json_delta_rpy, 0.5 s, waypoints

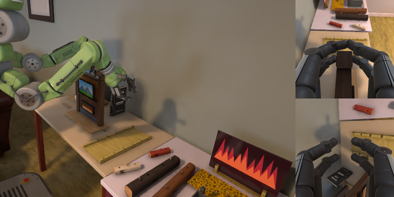R 469 -440 337, 66 -14 -73, -74 -1 -67, 24, tips 18 -20 146, 18 20 147, -18 20 147, -18 -20 147. L 527 -145 349, 0 -82 -58, -100 -1 0, 0, tips 19 8 142, 18 -2 139, -18 -22 146, -18 21 146. Base. Camera -99 -1047 627, 71 61 -35, 68 -72 11

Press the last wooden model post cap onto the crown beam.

{"right": {"position": {"x": -0.5, "y": 0.7, "z": 0.2}, "rotation": {"roll": 0.2, "pitch": 0.2, "yaw": -0.2}, "thumb": {"thumb_x": 0.0, "thumb_y": -0.1, "thumb_z": 0.0}, "index": {"index_x": 0.0, "index_y": -0.2, "index_z": 0.0}, "middle": {"middle_x": 0.0, "middle_y": -0.4, "middle_z": -0.1}, "ring": {"ring_x": 0.0, "ring_y": 0.7, "ring_z": -0.9}}, "left": {"position": {"x": -0.1, "y": -0.1, "z": -0.1}, "rotation": {"roll": 0.4, "pitch": -0.1, "yaw": 0.0}, "grip": 0.03, "thumb": {"thumb_x": 0.0, "thumb_y": 1.4, "thumb_z": -0.4}, "index": {"index_x": 0.0, "index_y": -1.3, "index_z": 0.2}, "middle": {"middle_x": 0.0, "middle_y": 20.9, "middle_z": -7.8}, "ring": {"ring_x": 0.0, "ring_y": -20.8, "ring_z": -7.9}}, "base": {"forward": -0.3, "left": 0.2, "turn_left": 0.0}}
